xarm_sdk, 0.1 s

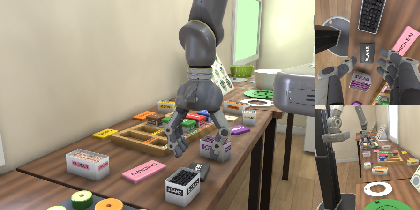R 326 187 934, 2 1 -100, 92 38 2, 61, tips 0 -43 176, 30 41 178, 0 41 178, -30 41 178. Base. Camera -97 770 1220, 67 -70 -24, -72 -69 -2
arm.set_servo_cartesian([326.5, 186.9, 934.0, 179.0, -0.1, 112.6])
arm.set_gripper_position(342)
arm.move_thumb(0.0, -43.4, 175.9)
arm.move_index(30.3, 41.4, 178.1)
arm.move_middle(0.0, 41.3, 178.0)
arm.move_ring(-30.3, 41.3, 178.2)
base.move(0.0, 0.0, 0.0)

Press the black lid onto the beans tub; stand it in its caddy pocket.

arm.set_servo_cartesian([327.5, 187.2, 905.9, 179.2, -0.1, 112.7])
arm.set_gripper_position(340)
arm.move_thumb(0.0, -43.2, 176.3)
arm.move_index(30.3, 41.3, 178.2)
arm.move_middle(0.0, 41.2, 178.0)
